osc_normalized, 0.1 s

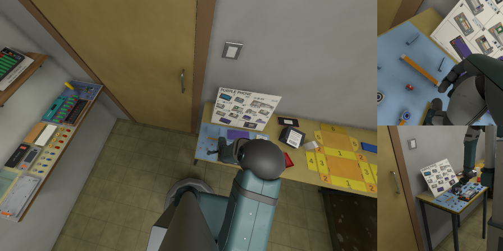R 93 500 39, 0 0 -100, 10 100 0, 5, tips 18 32 106, 18 61 108, 6 44 74. Base. Head 100 66. Camera -75 232 908, -7 40 -91, 98 18 0

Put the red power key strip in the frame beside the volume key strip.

[0.000, 0.000, 0.000, 0.000, 0.000, 0.000, 0.88, 0.000, 0.000, 0.000, 0.000, 0.000, 0.000, 0.000, 0.000, 0.000, -0.010, 0.000, 0.000, 0.000, 0.000]
